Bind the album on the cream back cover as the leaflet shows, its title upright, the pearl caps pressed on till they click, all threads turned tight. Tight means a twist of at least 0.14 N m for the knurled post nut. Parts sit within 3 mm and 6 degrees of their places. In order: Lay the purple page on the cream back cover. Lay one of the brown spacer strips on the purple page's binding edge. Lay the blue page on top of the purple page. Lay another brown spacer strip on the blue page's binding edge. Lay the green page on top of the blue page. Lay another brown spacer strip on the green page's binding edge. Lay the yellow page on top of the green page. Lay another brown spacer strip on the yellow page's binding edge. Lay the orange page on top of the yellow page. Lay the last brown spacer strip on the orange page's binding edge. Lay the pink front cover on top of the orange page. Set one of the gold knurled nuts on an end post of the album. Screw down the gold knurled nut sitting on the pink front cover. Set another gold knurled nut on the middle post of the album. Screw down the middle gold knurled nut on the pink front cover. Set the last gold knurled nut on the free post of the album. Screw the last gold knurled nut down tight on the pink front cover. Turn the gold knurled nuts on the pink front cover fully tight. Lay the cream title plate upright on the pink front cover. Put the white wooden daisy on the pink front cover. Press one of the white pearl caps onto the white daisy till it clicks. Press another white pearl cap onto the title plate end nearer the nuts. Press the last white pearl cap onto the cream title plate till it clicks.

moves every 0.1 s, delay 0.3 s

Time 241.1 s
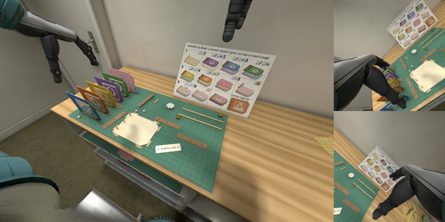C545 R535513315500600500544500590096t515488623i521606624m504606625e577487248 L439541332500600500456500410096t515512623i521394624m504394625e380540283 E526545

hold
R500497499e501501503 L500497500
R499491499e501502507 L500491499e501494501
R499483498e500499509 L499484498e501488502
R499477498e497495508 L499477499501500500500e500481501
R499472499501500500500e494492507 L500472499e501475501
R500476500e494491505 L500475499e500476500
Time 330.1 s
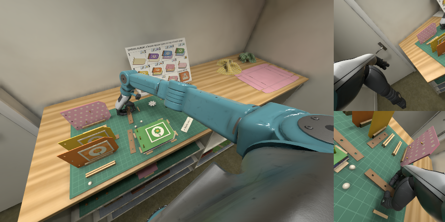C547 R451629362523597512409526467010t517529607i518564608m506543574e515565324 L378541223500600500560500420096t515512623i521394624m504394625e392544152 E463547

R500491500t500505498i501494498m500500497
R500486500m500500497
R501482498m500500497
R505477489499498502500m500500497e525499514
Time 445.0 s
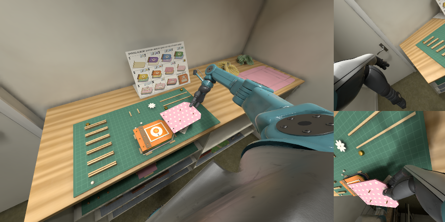C547 R537613361440508421507600504000t516539624i521552626m504553624e579568329 L377542225500600500560500420096t515512623i521394624m504394625e391545154 E463547

Re507510501 L500515499e496519505
Re505508501 L500511500e497514504
R500500500 L501507499
L501503499
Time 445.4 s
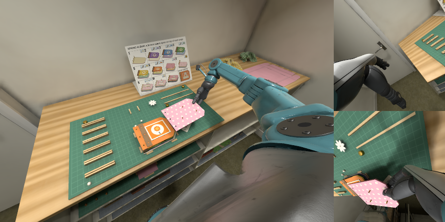C547 R539605359439508421507600504000t516539624i521552626m504553624e587565327 L379542222500600500560500420096t515512623i521394624m504394625e391547154 E463547

hold
hold
hold
hold
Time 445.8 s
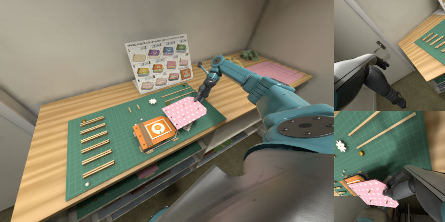C547 R540601358439508421507600504000t516539624i521552626m504553624e589564326 L380542221500600500560500420096t515512623i521394624m504394625e391548155 E463547

L500502502
L500505506501502499500
L500509512501504497500e497508506
L500512517502505496500e495512512
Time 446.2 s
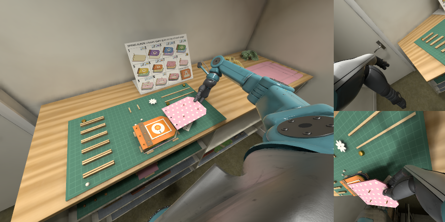C547 R540602358439508421507600504000t516539624i521552626m504553624e589564326 L380542221500600500560500420096t515512623i521394624m504394625e391549155 E463547

L501515523502507496500e495513513
L504518529502508496500e494514518
L507520535503510496500e494516522
L511521541503512496500e493516526
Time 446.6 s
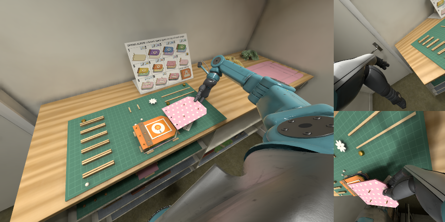C548 R540601358439508421507600504000t516539624i521552626m504553624e589564326 L380545226504600502555499417096t515512623i521394624m504394625e390551157 E463547

L515521545503514496500e493515530
L521520549503515497500e494513533
L526519551503516498500e495510535
L532519551503517500500e496507536
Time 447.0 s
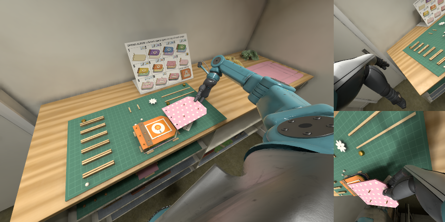C547 R540601358439508421507600504000t516539624i521552626m504553624e589564326 L384554242511599504541499409096t515512623i521394624m504394625e388556166 E463547

L536518549502518501500e496505537
L539516547502518502500e498501538
L541515543501517503500e499498536
L541514537501517504500e500495534
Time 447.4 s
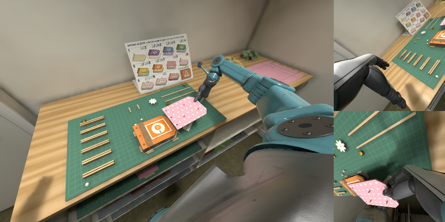C547 R540601358439508421507600504000t516539624i521552626m504553624e589564326 L396562264514599503518501402096t515512623i521394624m504394625e385561181 E463547

L539513531501516504500e501494531
L535512526501514505500e502493527
L531511521501512505500e503492523
L526510516500510504500e503493519
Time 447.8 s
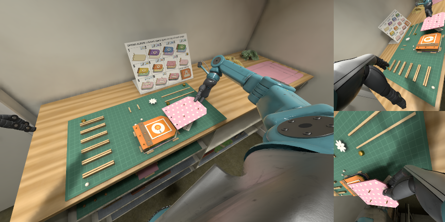C547 R540601358439508421507600504000t516539624i521552626m504553624e589564326 L411568279510600501495501400096t515512623i521394624m504394625e384560198 E463547

L519508511500508503500e502494515
L513506507500505503500e501496510
L507503504500503502500e501497505
L503501501
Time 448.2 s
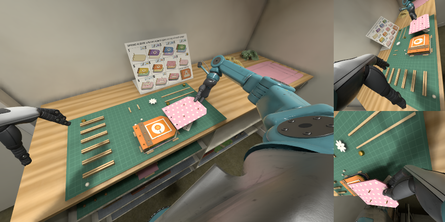C547 R540601358439508421507600504000t516539624i521552626m504553624e589564326 L425573289502600500475500403096t515512623i521394624m504394625e386557209 E463547

hold
hold
hold
hold
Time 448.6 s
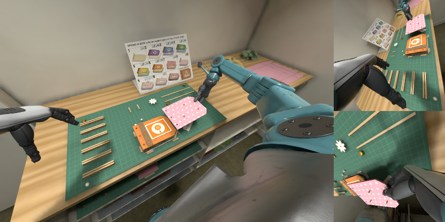C547 R540601358439508421507600504000t516539624i521552626m504553624e589564326 L428575291500600499471499404096t515512623i521394624m504394625e386555212 E463547

Li499500500m500508500
Li497500500m500530494
Li495500500m501552474
Li495500500m502550454
Lm501528458
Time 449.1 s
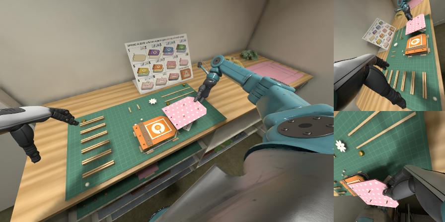C547 R540601358439508421507600504000t516539624i521552626m504553624e589564326 L428575291500600499471499404096t515512623i521394624m504400625e386555212 E463547

Lm501509477
Lm501501492
hold
Lm500500499
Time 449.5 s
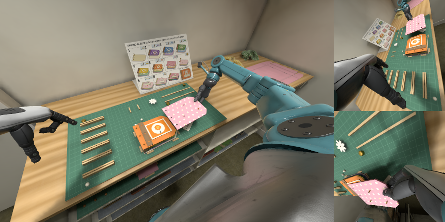C547 R540601358439508421507600504000t516539624i521552626m504553624e589564326 L428575291500600499471499404072t515512623i515395624m506456578e386555212 E463547

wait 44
L507504506500504500500t500497501i500508502
L514508513500508500500t500492502i500514502
L517511516500509500500t500489501i500516497
L518512517501510500500t500489500i500511493
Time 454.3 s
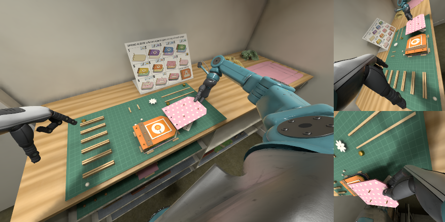C547 R540601358439508421507600504000t516539624i521552626m504553624e589564326 L428575291500600500471499404072t515512623i515395624m506456574e386555212 E463547

L518512517501510500500t500491498i500510486
L518512516500510500500t500491493i501511486
L518512516500510500500t500488485i501510490
L518511517500510499500t500489485i501510496
